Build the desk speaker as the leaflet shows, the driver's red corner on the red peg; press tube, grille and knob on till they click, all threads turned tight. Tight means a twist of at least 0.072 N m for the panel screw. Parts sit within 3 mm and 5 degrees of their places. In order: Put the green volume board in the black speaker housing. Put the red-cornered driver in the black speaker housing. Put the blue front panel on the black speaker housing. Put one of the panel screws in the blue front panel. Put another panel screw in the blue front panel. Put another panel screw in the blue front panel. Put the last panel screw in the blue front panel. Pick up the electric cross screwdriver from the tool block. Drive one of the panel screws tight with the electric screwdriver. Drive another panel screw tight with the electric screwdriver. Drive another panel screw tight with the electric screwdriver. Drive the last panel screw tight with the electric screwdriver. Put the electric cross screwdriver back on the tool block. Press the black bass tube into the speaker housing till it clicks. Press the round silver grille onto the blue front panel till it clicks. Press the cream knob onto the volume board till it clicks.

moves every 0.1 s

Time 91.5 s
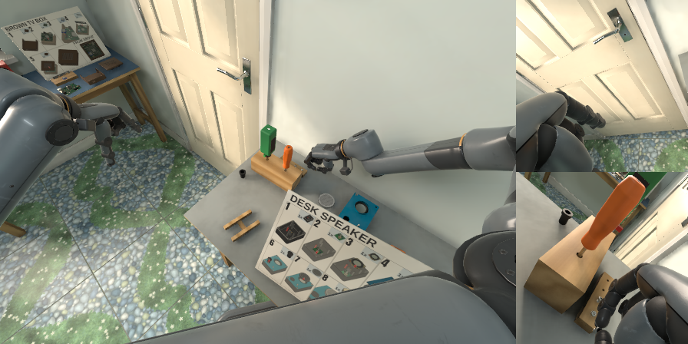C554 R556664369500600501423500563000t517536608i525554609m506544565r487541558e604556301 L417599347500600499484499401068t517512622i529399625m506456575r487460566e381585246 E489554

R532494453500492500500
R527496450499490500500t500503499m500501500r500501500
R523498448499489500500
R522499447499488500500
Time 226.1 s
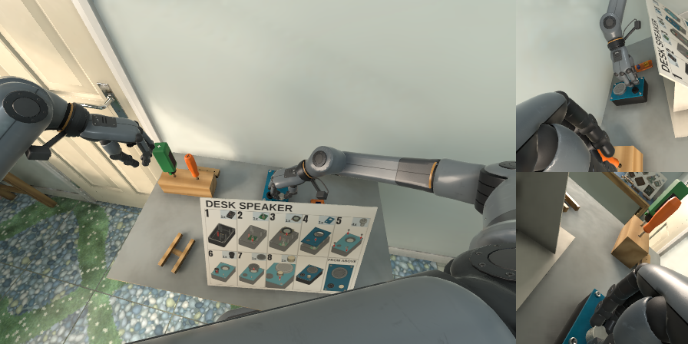C554 R520665345500600500402500517011t516532623i525559624m506559624r486543557e603576295 L428604336500600500410500457005t517464624i524442625m506442624r487460567e378579247 E489554

Rt502517494m500491496
Rt502517495i499492497
Rt502516495i499493498m500492497
R500500500500500500500
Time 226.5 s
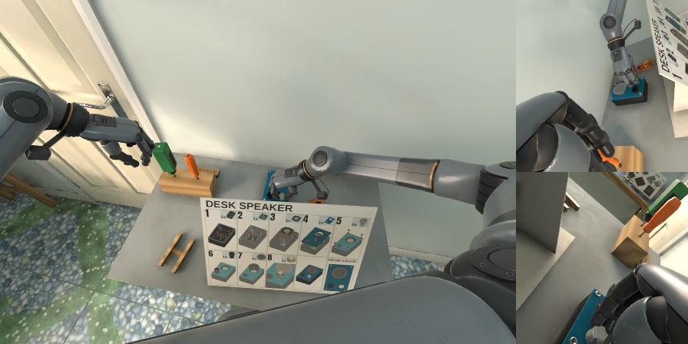C554 R520665345499600500401499517011t517531623i525559624m506559624r486543557e603576294 L428604336500600500410500457005t517464624i524442625m506442624r487460567e378579247 E489554

hold
hold
hold
Rt502514496i499494498m500493497
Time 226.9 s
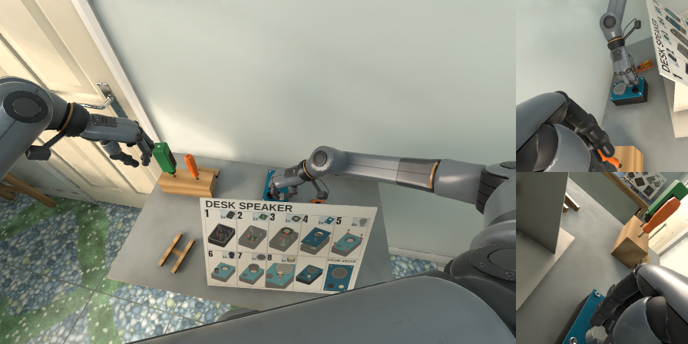C554 R520665345499600500401499517011t517532623i525559624m506559625r486543557e603576294 L428604336500600500410500457005t517464624i524442625m506442624r487460567e378579247 E489554

R501502500t501506499i500497499m500497499
R502503499t500499500i500501500m500501500
R502503499499500499500
R502503499t500499500i500502500m500502500
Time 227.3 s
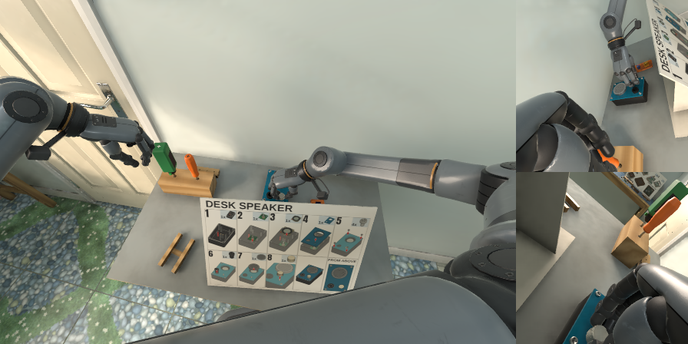C554 R520665344500600500401500517014t517530623i525561624m506561625r486543557e603576294 L428604336500600500410500457005t517464624i524442625m506442624r487460567e378579247 E489554

Rt500499500
hold
R501499500
R500497500t500501500
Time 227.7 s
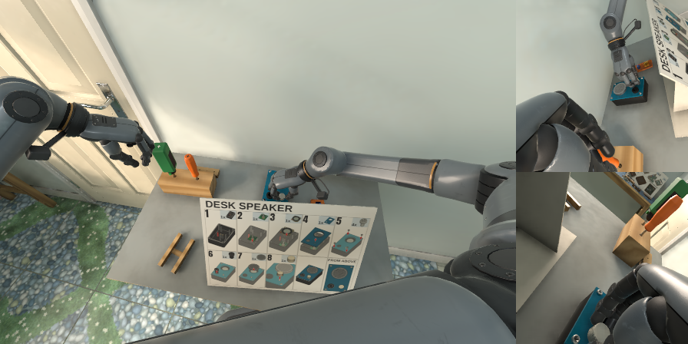C554 R521666344500600499401500517017t516529623i525563624m506563625r486543557e603576294 L428604336500600500410500457005t517464624i524442625m506442624r487460567e378579247 E489554

R500492500
R500486499
R500484500
R500485500i500501500m500502500r500499502
